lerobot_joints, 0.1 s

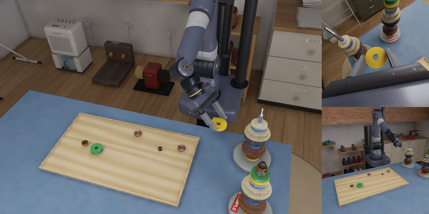R joints 2 10 105 51 60 82, 440 140 246, 24 67 -71, 95 -32 1, 57. Torso joints 468. Base. Camera 1192 248 1017, -67 -29 -68, -34 94 -6
{"j1.pos": 1.6, "j2.pos": 10.2, "j3.pos": 104.5, "j4.pos": 50.6, "j5.pos": 60.5, "j6.pos": 82.4, "grip.pos": 51, "t1.pos": 467.6, "forward.pos": 0.0, "left.pos": 0.0, "turn_left.pos": 0.0}

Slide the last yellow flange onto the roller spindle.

{"j1.pos": -2.5, "j2.pos": 4.6, "j3.pos": 103.3, "j4.pos": 48.2, "j5.pos": 68.1, "j6.pos": 85.6, "grip.pos": 43, "t1.pos": 467.6, "forward.pos": 0.1, "left.pos": 0.0, "turn_left.pos": 0.0}
